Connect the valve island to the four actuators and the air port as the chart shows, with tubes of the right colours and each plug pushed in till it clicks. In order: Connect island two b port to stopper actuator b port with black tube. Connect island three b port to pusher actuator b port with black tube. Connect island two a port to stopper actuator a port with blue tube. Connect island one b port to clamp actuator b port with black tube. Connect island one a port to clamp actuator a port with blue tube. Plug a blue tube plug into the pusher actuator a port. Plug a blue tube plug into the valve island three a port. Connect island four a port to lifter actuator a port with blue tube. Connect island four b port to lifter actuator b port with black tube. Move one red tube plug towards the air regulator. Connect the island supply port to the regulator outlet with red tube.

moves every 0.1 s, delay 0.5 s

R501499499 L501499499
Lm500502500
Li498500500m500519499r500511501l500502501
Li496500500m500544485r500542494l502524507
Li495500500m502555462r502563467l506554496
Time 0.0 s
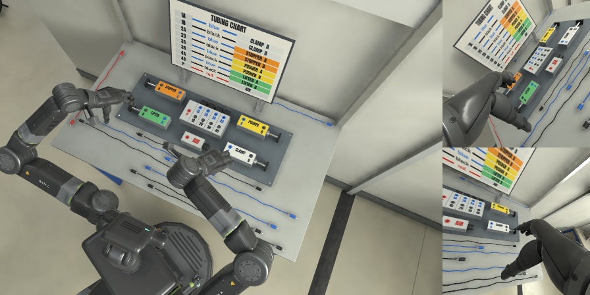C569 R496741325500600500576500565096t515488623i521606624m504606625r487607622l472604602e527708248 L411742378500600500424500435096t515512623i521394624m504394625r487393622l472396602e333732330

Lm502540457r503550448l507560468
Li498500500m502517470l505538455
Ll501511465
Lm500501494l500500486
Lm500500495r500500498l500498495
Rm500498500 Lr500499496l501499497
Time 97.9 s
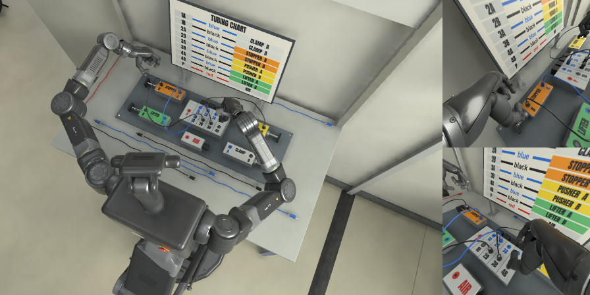C569 R505777393456589510518497598013t517527606i517567608m507543574r490540566l478539559e564780313 L424777450521594472420501440013t518473606i517434608m507456574r490460566l479461560e358745382

R509498475493512487500e506472509 L469496506511492511500
R509498475493512487500e505468510 L475497504509494509500
R508498476493511487500e507459508 L482497503507496506500
R508497478493511488500e508448506 L490498501504498504500
R507497480494510490500e507445503
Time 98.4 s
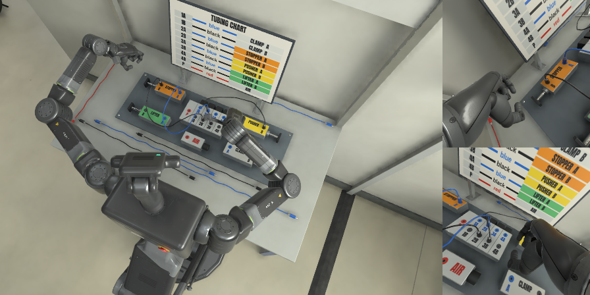C569 R511776380480598507539501592013t517527606i517567608m507543574r490540566l478539559e566771316 L404776455503600496431499427013t518473606i517434608m507456574r490460566l479461560e348742375

R507498484496507492500e504457501
R505499490497504495500e500472501
R502499494498502498500e499486501
hold
hold
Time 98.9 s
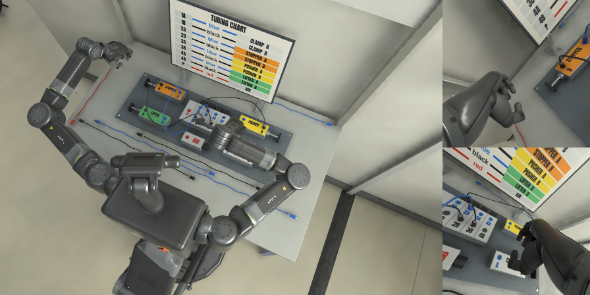C569 R516776368502600498558500582013t517527606i517567608m507543574r490540566l478539559e570749319 L396775458493600506436500423013t518473606i517434608m507456574r490460566l479461560e345742371

R500500499
R500500499500500500500
B497501502
R501499499 B487503506
B473506512
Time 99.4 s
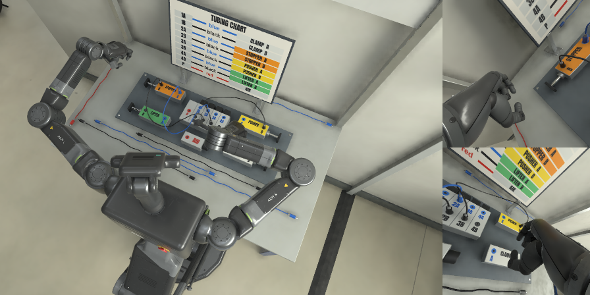C569 R517775366507600495561500579013t517527606i517567608m507543574r490540566l478539559e571741319 L396775458493600506436500423013t518473606i517434608m507456574r490460566l479461560e345742371

B461509518
L497495494501499499500 B451512523
B444513526
B442513527
B445512526
B450511524
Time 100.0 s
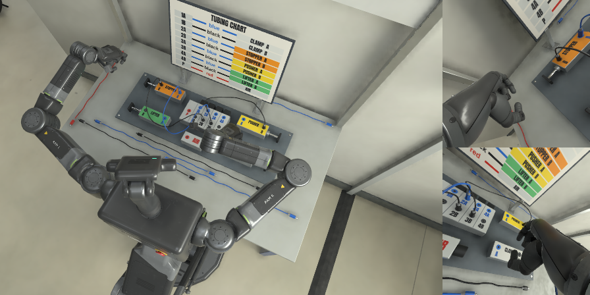C569 R508776360507600495558500581013t517527606i517567608m507543574r490540566l478539559e563741315 L384776447493600505439500421013t518473606i517434608m507456574r490460566l479461560e335742358

B458510520
B469508515
L501500502 B483504508
R502501503
hold
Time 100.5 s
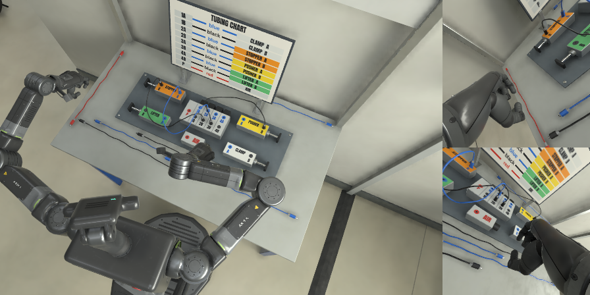C569 R481775339508600496550500587013t517527606i517567608m507543574r490540566l478539559e541741300 L349775414493600505448501415013t518473606i517434608m507456574r490460566l479461560e311742322

hold
hold
hold
hold
hold
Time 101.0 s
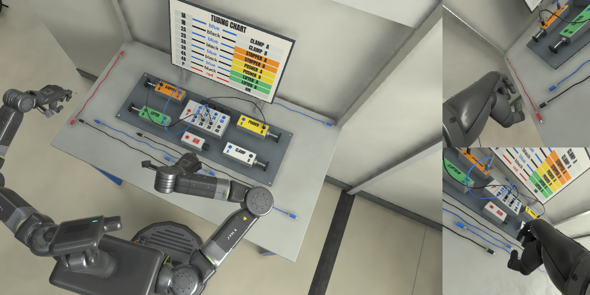C569 R475776334508600496548500588013t517527606i517567608m507543574r490540566l478539559e535741296 L341775405493600505450500413013t518473606i517434608m507456574r490460566l479461560e304742311

hold
hold
hold
L500498498
hold
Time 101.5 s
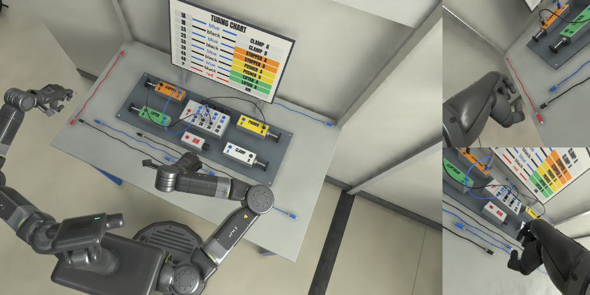C569 R474775333508600496547500588013t517527606i517567608m507543574r490540566l478539559e535741296 L340775405493600505450500413013t518473606i517434608m507456574r490460566l479461560e304742311

hold
hold
hold
hold
hold
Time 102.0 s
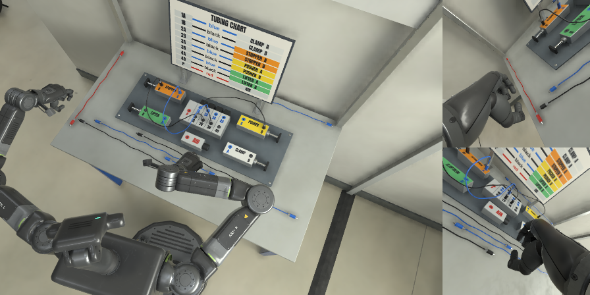C569 R475775334508600496547500588013t517527606i517567608m507543574r490540566l478539559e535741296 L340775405493600505450500413013t518473606i517434608m507456574r490460566l479461560e304742311

R500506499e499496500 L501510498500499500500
R499514499e501493499 L501524497
R499527499e502494498 L501539497500498500500
R499538500e501496499 L502546497500497500500
R499547500e499504501 L502550497
R499550500e497516503 L502550497500498500500
R499548499e497524503 L501545497
R499543499e497525502 L501538498
R500533499e497519501 L501528498
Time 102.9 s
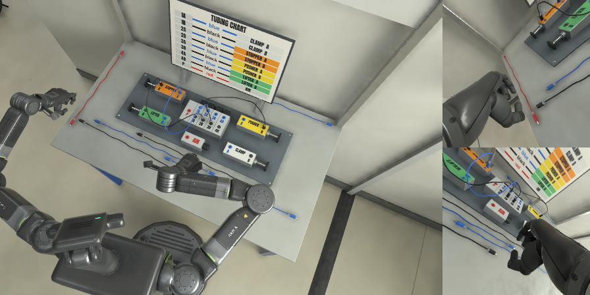C569 R474784334508600496547500588013t517527606i517567608m507543574r490540566l478539559e535739295 L340787404493600504452500412013t518473606i517434608m507456574r490460566l479461560e303744309

R501524499 L500519499
R500514498 L500512499
R499507497 L501506499
R499502495 L501502499
R498501492
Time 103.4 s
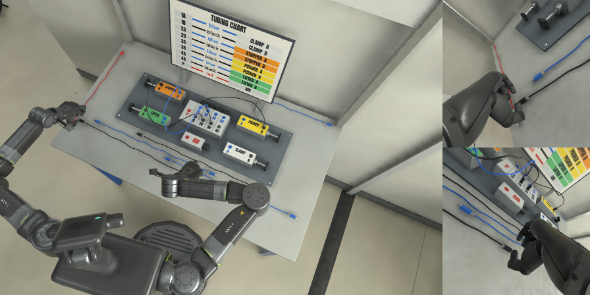C569 R473808334508600496547500588013t517527606i517567608m507543574r490540566l478539559e534749296 L341811403493600504454500411013t518473606i517434608m507456574r490460566l479461560e303749310

R496502491 Li500499501
R496502491
R497503492
R498503494
R499502496
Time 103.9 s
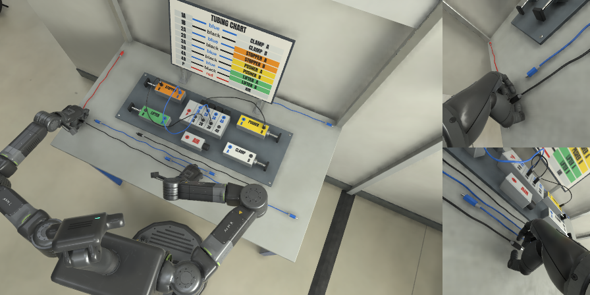C569 R473814333508600496548500588013t517527606i517567608m507543574r490540566l478539559e533752297 L341816404493600504454500411013t518473606i517434607m507456574r490460566l479461560e304750310

R499502497
Li499498501
hold
hold
Rt500505500i500496501 Lt500495500i500504501
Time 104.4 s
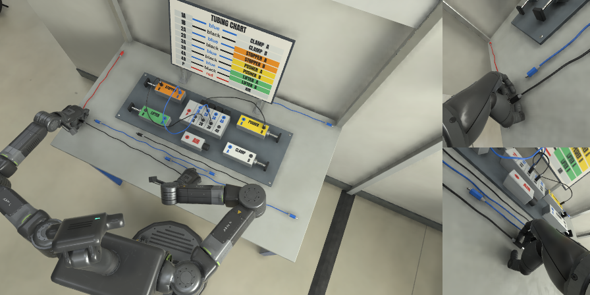C569 R471816330508600496548500588013t517527606i517567607m507543574r490540566l478539559e532754297 L341816404493600504454500411013t518473606i518434607m507456574r490460566l479461560e304750310

hold
Ri500496501 Li500504501
Ri500496501 Lt500498500i501505500
Rt500501500i500496501 L500500498
Rt500501500i500496501 Lt500498500i500505501
Rt500503500i500496501 Lt500499500i500499501
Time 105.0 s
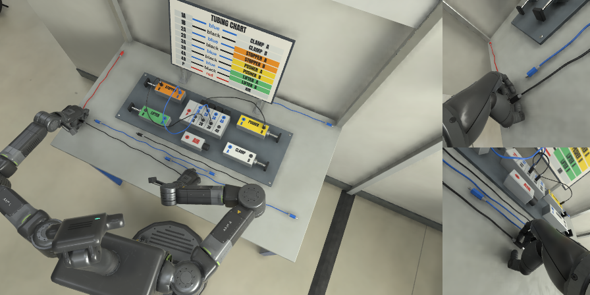C569 R471816329508600497548499588010t517529606i518565607m507543574r490540566l478539559e532754297 L341816404493600504454500411010t517470606i518435607m507456574r490460566l479461560e304750310

Rt500499500i500499500 Lt500500499i500501499m500500499l500500499
Rt500502499i500498499m500500498r500500499l501501499 Lt501498498i501502498m500500497r500500497l500500498
Rt501502498m500500497r500500497l501500497 Ll501500497
Rt501504498i501497499m500500497l501500497 Lt500497499i500504500m500500497r500500497
Rm500500497r500500497 Lm500500497r500500497l501499497
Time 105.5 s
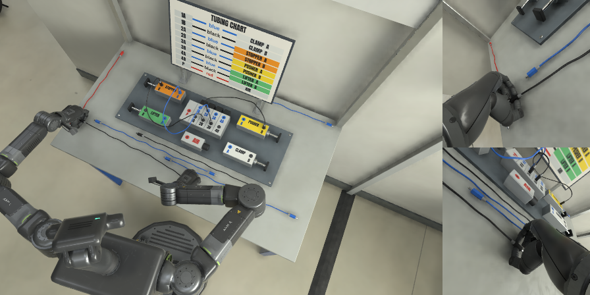C569 R470816329508600497548499588004t517533606i518559607m507543574r490540566l478539559e532754297 L341816404493600504454500411003t517467607i518441608m507456574r490460566l479461560e304750310

Rt500503499m500500497r500500497l500500498 Lm500500497r500500497
Rm500500497l500500498 Lt500497499m500500497r500500497l500500498
Rm500500497r500500497l500501498 Li501504499m500500497r500500497l500500498
R500501499499500499500m500500497l500501498 L500500499500500502500m500500497r500499498l500499498
R500500499495500494500e489494510 L500500498502500508500
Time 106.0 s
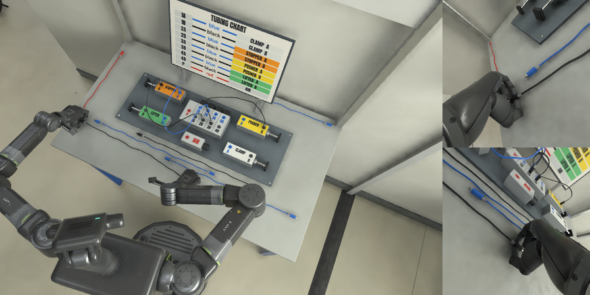C569 R471816329508600497548499588003t518534605i519559607m507544571r490540563l479539557e532754297 L341816403493600504454500411003t518467606i518442607m507456570r490460563l479461557e304750310

R500500499490499488500m500501498r499501499l500501499e479486519 L501500498504500514500
R500500500488499485500e472480523 L501500498506500518500m500499499r499499499l500499499
R500500500488499485500e469477522 L501500499506500519500
R500500499488500485500i500497500r500501499l500501499e468478520 L501500499506501519500
R500500499488499484500e467480518 L501500499506501519500
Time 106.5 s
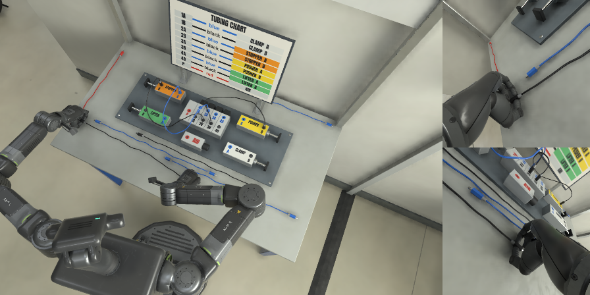C569 R471816329509600496548499588002t518534606i519559607m507544566r491540559l479540554e530753299 L341816404491599505454500411002t517466606i519442608m507456566r491459558l479460553e304750311

R501500499488499484500e466483516 L501500498506501519500
R501500499488499485500 L500500498506501519500
R501500499488499485500 L501501499506501519500
R500501499488498484500 L501501499506501519500
R500501499489498484500 L501501498507501518500
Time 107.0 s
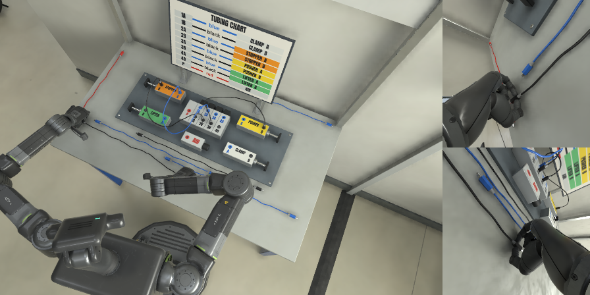C569 R471815329534591477547505588003t517534606i519558606m507545564r490541558l478541552e515743309 L340815404461591515454495411003t517467606i519443607m507455564r490458558l479459552e305750313

R500502499491498485500e471503507 L500501499507502516500
R501501499494499490500 L500501499505501511500
hold
hold
hold
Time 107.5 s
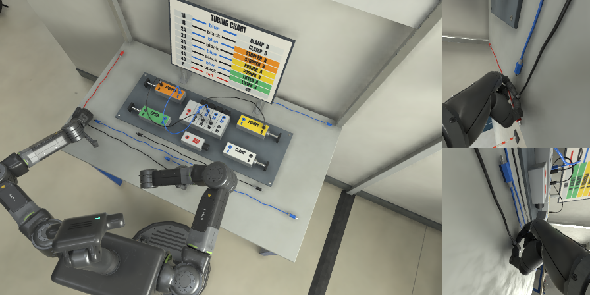C569 R472814328558572461547510588002t517534606i519558607m507545564r490542557l478542552e500741315 L340814404435571525455490411002t517466606i519443607m507455564r490458558l479459552e309753316

hold
hold
hold
hold
Rt501508496i501493497m500500501r500501501l501499501 Lt502492496i501507496m500500501r500500501l500500501
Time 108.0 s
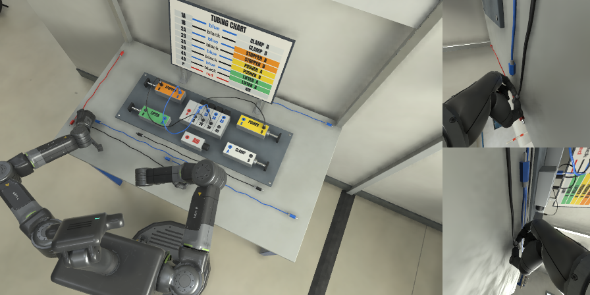C569 R472814328566562457547510588002t517534606i519558607m507545564r490542557l478542552e495741316 L339814404427561530455490411003t517467606i519443607m507455564r490458558l479459552e310754317

Rt502515492i502487493 Lt502485492i502513492
Rt503519489i504483490m499500500r500501500 Lt503481489i503517489m499500500r500499500
Rm500500499r500501498l500501499 Li503517489m500500499r500499498l500500499
R499505498t502519489i500483490m500500498 Lt503481489i502518489m500500498
Rt502517491i503484491l500501498
Rt502518490i504484490 Ll500500499
Rt502518489i504483489
R501501499
Ri504483488
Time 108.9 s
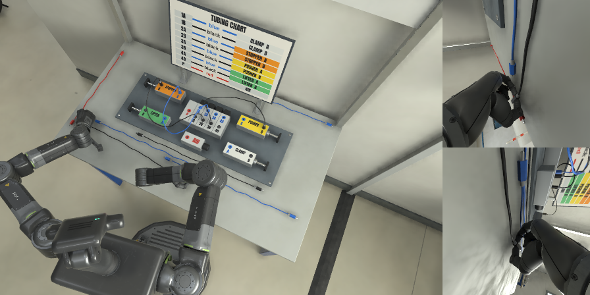C569 R472814328566562457547510588001t518535605i519557607m506545564r490543557l478541552e495742316 L339814404427561530455490411001t518465606i519443607m506455564r490457557l478459552e310754317

hold
hold
R500497500501500502500e499493500 L501497499499500499500
R499493500502500504500t501517490i503484489e502485499 L502492498498500496500t502482490i503516489r500499499
R500485501503500507500t501515492i503485491m500501499r500500499e506476497 L507485497497499493500
R501480502504500510500t500510495i502489494e510469495 L513478496496498490500t501487493i502512492m500499499l501499499
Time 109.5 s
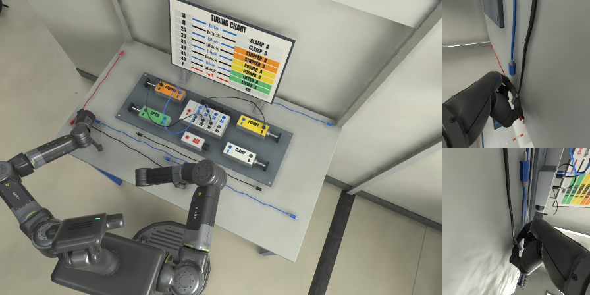C569 R472814328566562457547510588001t518535606i519557607m506545563r490543556l478542551e496741316 L339814404427561530455490411001t518465606i519444607m506455563r490457556l478459551e310754317

R505476503505499513500t499506497i500493496m500501499r499501499e520463490 L522474495496497487500t500492496i501508495m500499498r500499499l500499499
R509474503505498515500e531467485 L529472494496497485500t500493497i500507496r500500499
R514472504505497517500t500506497i501493496e542474479 L536470494496496484500m500501500
R516473504505496518500i502492495m500499500e549480474 L541471494496496482500m500500501
R518472505505495518500t501508496i502491494 L544469494496495481500
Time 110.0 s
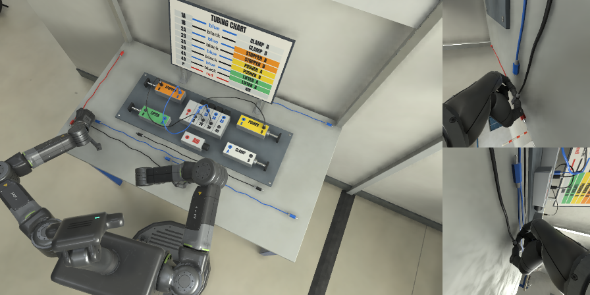C569 R471810329562568460546511588001t517535606i519557607m506545563r490543556l478542551e498732315 L341811403431567527455490411001t518465606i519444608m506455563r490457556l478459551e309752317

R518473505505495518500t501510495i502490493 L543469494497495482500
R517474504505495518500i502489493e549499463 L543472494497495482500
R518474505506495518500t501511495e547504460 L544472495496496482500
R521476505506495517500 L545476496496496483500e515494515
R525479506505495517500i499490494 L547480497497496483500
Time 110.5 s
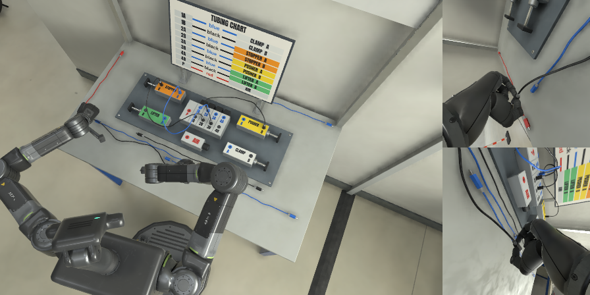C569 R476798332541586469538515591001t516535606i519557607m506545562r489544555l478542551e520719303 L359797401453586518459496409002t518466607i519443608m506455562r490457555l477458550e312748321

R529483509505495518500 L549486499497496484500
R534488511505496519500 L552490502497496485500
R537492512505496518500t503511494i501488492 L554494503497496486500
R540493513505495518500 L554495503498496486500e529503518
R540494513505495518500 L553495503498497486500
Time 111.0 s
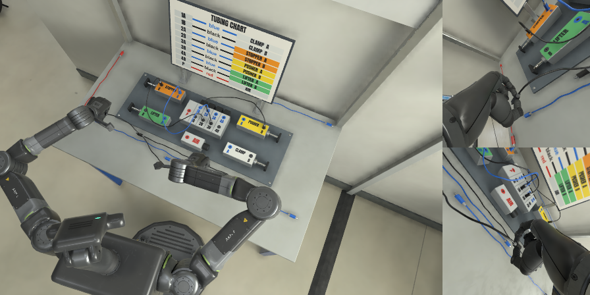C569 R485785335514597481524515596000t515535605i522556607m506545562r489544555l478542551e544720281 L383785398481598509466502406002t518466607i519443608m506454562r490457555l477458550e319746328

R539495512505495518500 L552495503498497485500
R539495513506495518500 L553495503497497485500
R540494514506495518500t501512494i503487492 L552496503497496486500
R540494514506496518500 L553495503498496486500e534506511
R539495513505496517500t501513494i503487491 L553496503498496485500e533506509
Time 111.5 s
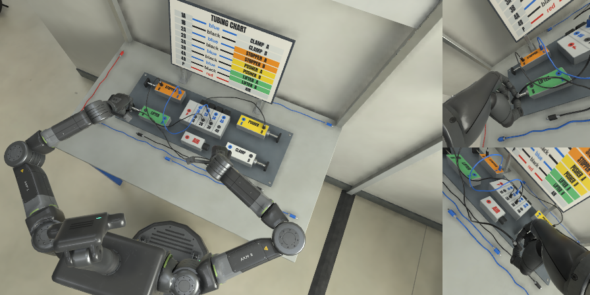C569 R502780342483598489510513599001t516535606i518557607m506545562r489544555l478542551e557731259 L412781399507600504474505404002t518466607i519443608m506454562r490457555l477458550e334748338

R538496513505495517500t502514493i503486490 L553495503498497485500r500500501l501500501
R535498513505495518500 L552496503498497485500t501491496i502509495
R528503511505496518500 L551497503498496486500t501489495i502510494
R520510508503497518500 L549498503498496485500t501488494i503511493
R510519504502498518500 L541503502498497484500t501486493i503513492
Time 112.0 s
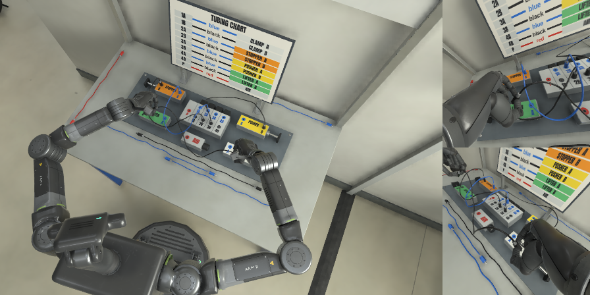C569 R522778350453588495499505600001t516535606i519557607m506545562r489544555l478542551e560739251 L441778401532595500482506402002t518466607i519443608m506454562r490457555l477458550e352751344

R502525501501499517500 L531509501498498484500t501485492i500514491e517517497
R497528500499499514500e493527511 L519518501498499483500e506523495
R495525500499499511500e492527511 L509523500499500483500t503486492e498528493
R496520499499500508500e494521507 L503527499499500485500i502514490
R497513499e496514504 L501523499499500488500t503485491i502515491
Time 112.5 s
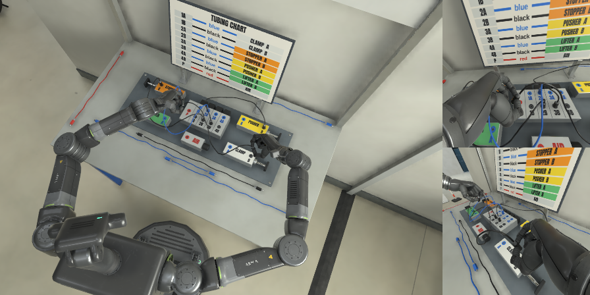C569 R537780356427569497492497600001t516535606i519557607m506545562r489544555l478542551e558748258 L469777403556583498489505401001t518465606i524444607m506454563r490457556l478458551e370758346

R498506499500500501500 L501519499500500492500
L500512499500500496500
L500506499500500498500
hold
hold
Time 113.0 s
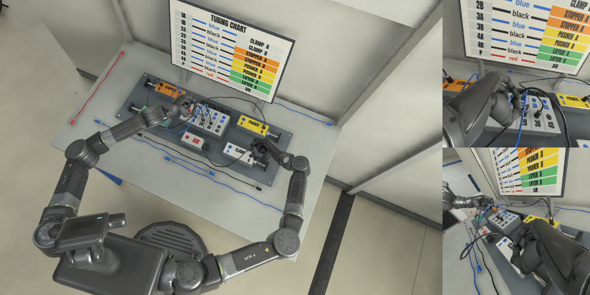C569 R536792356415552495492496600001t516535606i519557607m506545562r489544555l478542551e555760262 L478787403576565496491504400001t517465606i519443608m506454563r490457556l478458551e370770342

hold
Rt501513494
hold
R498498499 L497499500
R497498500
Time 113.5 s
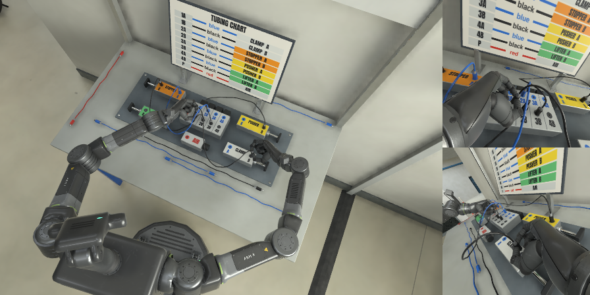C569 R536793356414551495492495600001t516535606i519557607m506545562r489544555l478542551e555760262 L479792403580560496491505400001t518465606i518443608m506454563r490457556l478458551e370774341

R498498500
hold
R499498499
hold
hold
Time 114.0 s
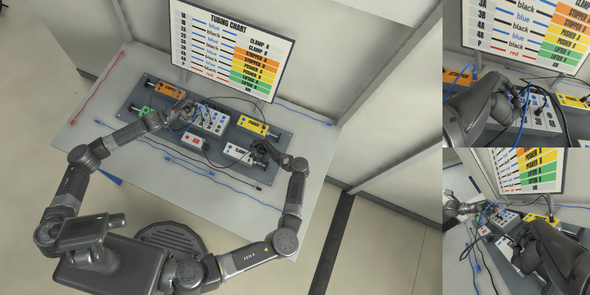C569 R536793356414551495492495600001t515535606i519557607m506545562r489544555l478542551e555760262 L479792403580560496491505400001t518465606i519444608m506454563r490457556l478458551e370773341

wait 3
R498505499494500500500 L499506498
R496512499488500499500e495504510 L499512497501500500500
R496512499 L499514497
R498509499t502512495 L498510499501500500500
R501507499 L495507499502500500500t501486492i503514491
